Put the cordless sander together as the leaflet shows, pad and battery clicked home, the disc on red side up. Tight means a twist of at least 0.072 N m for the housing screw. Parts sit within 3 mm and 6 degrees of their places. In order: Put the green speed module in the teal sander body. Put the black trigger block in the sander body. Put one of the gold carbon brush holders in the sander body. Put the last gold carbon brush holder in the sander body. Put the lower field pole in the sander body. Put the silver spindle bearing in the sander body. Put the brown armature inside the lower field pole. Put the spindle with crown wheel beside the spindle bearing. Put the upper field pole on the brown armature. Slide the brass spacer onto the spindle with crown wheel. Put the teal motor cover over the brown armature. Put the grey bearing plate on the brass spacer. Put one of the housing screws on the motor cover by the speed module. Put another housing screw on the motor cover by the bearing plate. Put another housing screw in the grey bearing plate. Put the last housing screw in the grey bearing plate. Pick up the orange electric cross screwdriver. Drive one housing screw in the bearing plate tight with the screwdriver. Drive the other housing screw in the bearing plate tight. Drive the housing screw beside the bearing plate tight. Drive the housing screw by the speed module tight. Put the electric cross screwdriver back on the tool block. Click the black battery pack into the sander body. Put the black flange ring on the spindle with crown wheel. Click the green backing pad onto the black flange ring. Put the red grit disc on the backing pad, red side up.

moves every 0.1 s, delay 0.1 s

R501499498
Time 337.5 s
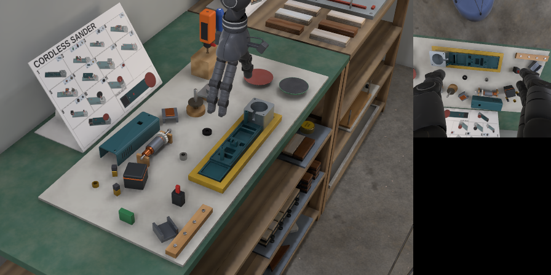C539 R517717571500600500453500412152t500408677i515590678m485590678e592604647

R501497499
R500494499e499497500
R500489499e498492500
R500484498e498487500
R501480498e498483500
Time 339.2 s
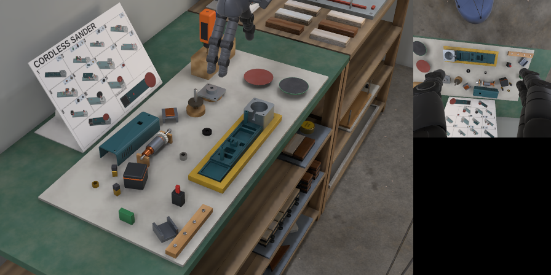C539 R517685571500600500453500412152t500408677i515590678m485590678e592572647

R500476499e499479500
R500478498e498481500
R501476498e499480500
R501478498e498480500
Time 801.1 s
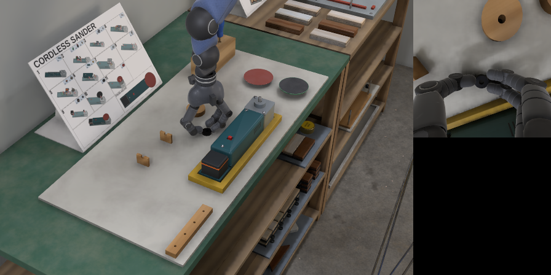C539 R498781610500600500587500550019t500476659i515516660m485520661e556628674

Ri500495500
Ri500495500
Ri500495500
Ri500495500
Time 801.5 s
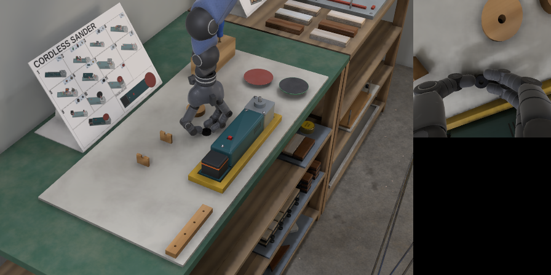C539 R498781610500600500587500550017t500476659i515511660m485520660e556628674

Rt500504499i500499499m500498499
Rt500504500i500498500m500498500
Rt500502500i500499500m500499500
Rt500503499i500498500m500497499
Rt500504498i500497499m500495498
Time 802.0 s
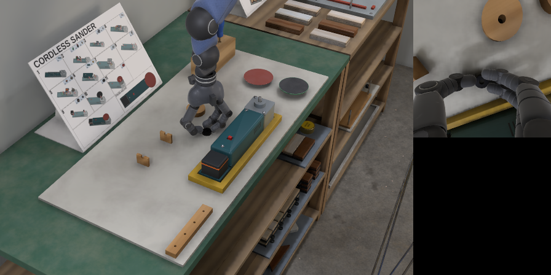C539 R498781610500600500587500550014t500477659i515507660m485521661e556628674

hold
Rt500505498i500497499m500494498
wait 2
R500497499
R500495499
R501491499
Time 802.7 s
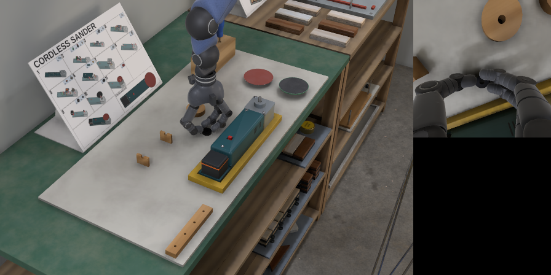C539 R498780610500600500587500550011t500478659i515504659m485521661e556628674

R501488499
hold
R501496499
hold
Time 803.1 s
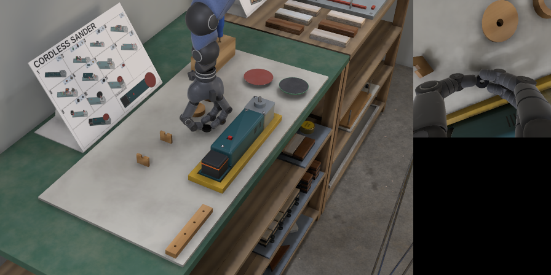C539 R498777610500600500587500550011t500478659i515504659m485521661e557626675

hold
R501486499
R504472499
R511457500e510475512
R521452502
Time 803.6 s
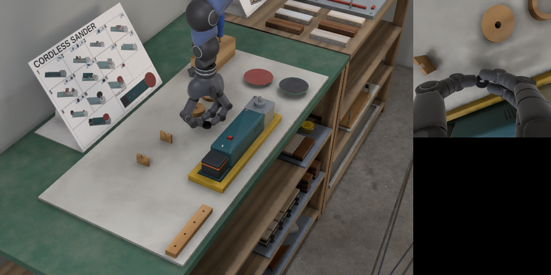C539 R499772610500600500587500550011t500478659i515504659m485521661e558623676

R533457504499500499500
R545469506
R552480507498500498500
R555487508
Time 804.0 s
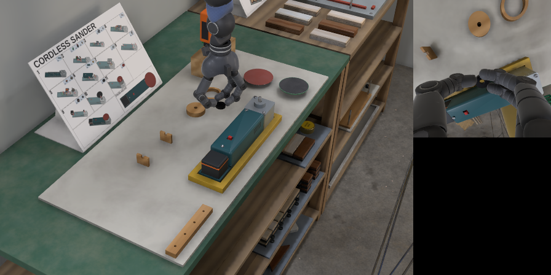C539 R511756612500600499587501550011t500478659i515504659m485521661e568613686

R557491508498500498500
R554493507
R540498505
R524502502
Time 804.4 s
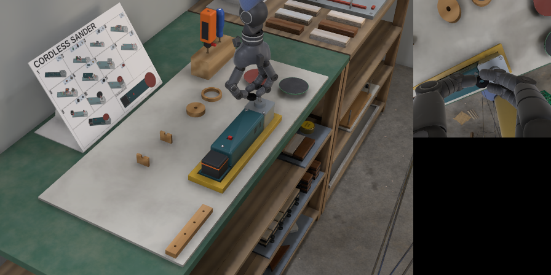C539 R534752616501600497587501550011t500478659i515504659m485521662e584613697

R511502500
Re499494499
hold
hold
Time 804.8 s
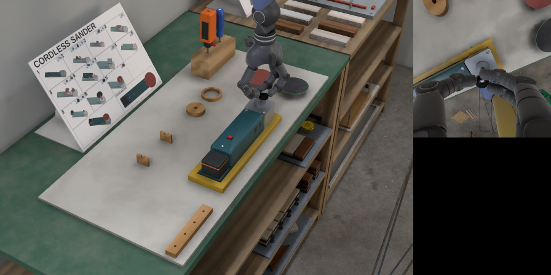C539 R540753617502600497587500550011t500478659i515504659m485521662e587613699

R498499504
R496502508m500493496e509510506
R495503508e510513506
R497502505e509511506
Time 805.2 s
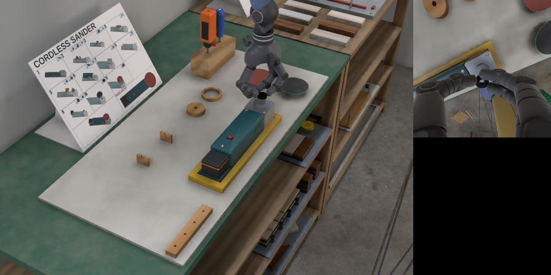C539 R539753618502600497587500550011t500478659i515504659m485521661e588613700

R499501501500500500500e506507504
hold
hold
hold
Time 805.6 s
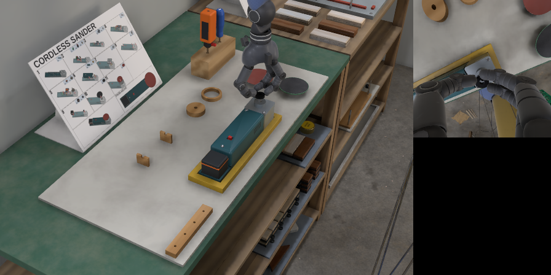C539 R538754620502600496587500550011t500478660i515504659m485521661e590616700

R501498499
hold
hold
R501498500
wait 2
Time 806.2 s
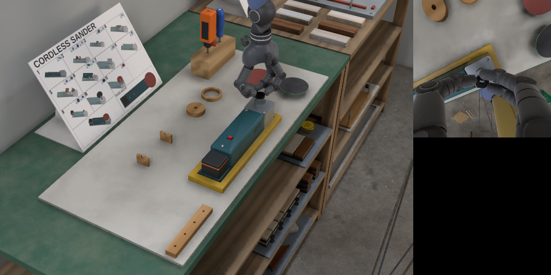C539 R538754620502600497587500550011t500478660i515504659m485521661e590616701

hold
R501499498
R501500498
hold
R501501499
R501501499
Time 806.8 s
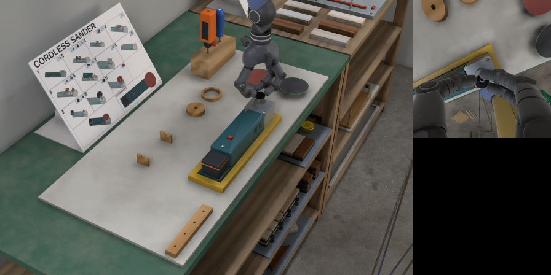C539 R538754620502600497587500550011t500478660i515504659m485521661e590616700

R501501499
R501500499
R501501499
R500502499
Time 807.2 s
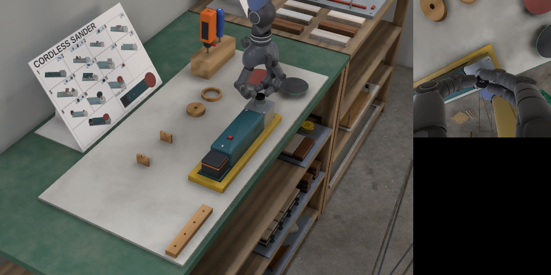C539 R538755620502600497587500550011t500478660i515504659m485521661e590617700

R500503499
R501503499
R501503498
R501503498
